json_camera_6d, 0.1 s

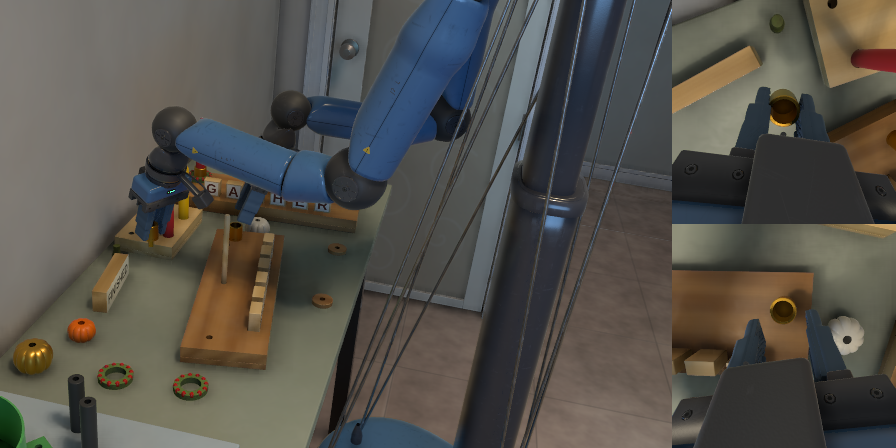R -179 -25 1557, -43 83 36, -18 -47 86, 41. L -336 8 1444, -32 73 60, 64 -30 71, 27. Base. Camera 803, 11 -88 -46
{"right": {"position": [-0.179, -0.025, 1.557], "rotation": [-0.886, -0.301, -0.353, -0.183, -0.472, 0.862], "gripper": 0.041}, "left": {"position": [-0.336, 0.008, 1.444], "rotation": [-0.701, -0.609, 0.372, 0.638, -0.303, 0.708], "gripper": 0.027}, "base": [0.000, 0.000, 0.000]}

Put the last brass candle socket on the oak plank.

{"right": {"position": [-0.179, -0.025, 1.557], "rotation": [-0.886, -0.302, -0.353, -0.182, -0.472, 0.862], "gripper": 0.041}, "left": {"position": [-0.309, 0.030, 1.405], "rotation": [-0.818, -0.534, 0.214, 0.458, -0.381, 0.803], "gripper": 0.018}, "base": [0.000, 0.000, 0.000]}
